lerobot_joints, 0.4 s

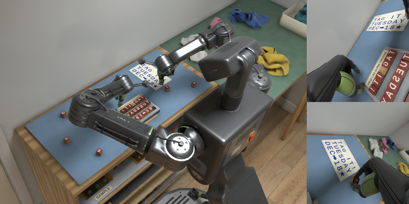R joints 94 34 -106 110 -119 102 -46, 478 -191 89, 1 -1 -100, 54 -84 1, 7, tips 15 31 124, 16 61 125, 7 45 63, -10 42 56, -22 42 51. L joints 102 27 -118 104 56 -49 67, 518 52 79, 3 8 -100, -90 44 1, 17, tips 15 -24 124, 16 -69 125, 6 -44 72, -10 -41 64, -22 -40 58. Torso joints 385. Base. Camera -298 727 1203, 46 -51 -73, -70 -71 6
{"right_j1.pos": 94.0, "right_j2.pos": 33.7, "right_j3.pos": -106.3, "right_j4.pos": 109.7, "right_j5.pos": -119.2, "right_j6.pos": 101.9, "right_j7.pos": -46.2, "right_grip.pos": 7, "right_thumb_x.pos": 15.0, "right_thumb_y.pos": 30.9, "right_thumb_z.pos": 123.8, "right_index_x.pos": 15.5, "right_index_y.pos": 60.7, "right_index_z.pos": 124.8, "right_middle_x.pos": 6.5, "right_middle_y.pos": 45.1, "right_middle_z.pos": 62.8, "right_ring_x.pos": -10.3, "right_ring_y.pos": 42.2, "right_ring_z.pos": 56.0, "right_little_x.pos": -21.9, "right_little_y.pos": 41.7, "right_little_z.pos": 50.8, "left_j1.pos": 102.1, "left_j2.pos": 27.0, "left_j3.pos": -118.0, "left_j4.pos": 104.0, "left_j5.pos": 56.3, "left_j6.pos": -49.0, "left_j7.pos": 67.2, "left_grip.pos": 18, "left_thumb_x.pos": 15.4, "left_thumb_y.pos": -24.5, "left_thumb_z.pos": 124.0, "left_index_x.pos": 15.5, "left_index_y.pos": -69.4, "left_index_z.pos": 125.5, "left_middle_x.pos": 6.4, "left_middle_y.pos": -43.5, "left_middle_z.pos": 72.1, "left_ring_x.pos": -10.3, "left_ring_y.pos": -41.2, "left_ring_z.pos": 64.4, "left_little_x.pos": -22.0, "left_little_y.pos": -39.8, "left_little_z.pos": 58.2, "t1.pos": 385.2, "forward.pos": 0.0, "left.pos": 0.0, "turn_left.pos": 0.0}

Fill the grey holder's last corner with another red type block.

{"right_j1.pos": 94.2, "right_j2.pos": 23.5, "right_j3.pos": -106.2, "right_j4.pos": 115.2, "right_j5.pos": -122.5, "right_j6.pos": 98.3, "right_j7.pos": -51.6, "right_grip.pos": 0, "right_thumb_x.pos": 16.0, "right_thumb_y.pos": 43.6, "right_thumb_z.pos": 119.9, "right_index_x.pos": 17.3, "right_index_y.pos": 48.8, "right_index_z.pos": 120.7, "right_middle_x.pos": 6.5, "right_middle_y.pos": 44.7, "right_middle_z.pos": 63.0, "right_ring_x.pos": -10.5, "right_ring_y.pos": 42.5, "right_ring_z.pos": 56.0, "right_little_x.pos": -21.5, "right_little_y.pos": 41.7, "right_little_z.pos": 50.7, "left_j1.pos": 106.2, "left_j2.pos": 34.7, "left_j3.pos": -127.2, "left_j4.pos": 92.7, "left_j5.pos": 82.0, "left_j6.pos": -27.4, "left_j7.pos": 18.0, "left_grip.pos": 18, "left_thumb_x.pos": 15.6, "left_thumb_y.pos": -24.6, "left_thumb_z.pos": 124.1, "left_index_x.pos": 15.5, "left_index_y.pos": -69.2, "left_index_z.pos": 125.4, "left_middle_x.pos": 6.4, "left_middle_y.pos": -43.5, "left_middle_z.pos": 74.1, "left_ring_x.pos": -10.3, "left_ring_y.pos": -40.1, "left_ring_z.pos": 65.4, "left_little_x.pos": -21.5, "left_little_y.pos": -38.8, "left_little_z.pos": 59.7, "t1.pos": 385.0, "forward.pos": -0.1, "left.pos": 0.0, "turn_left.pos": 0.0}
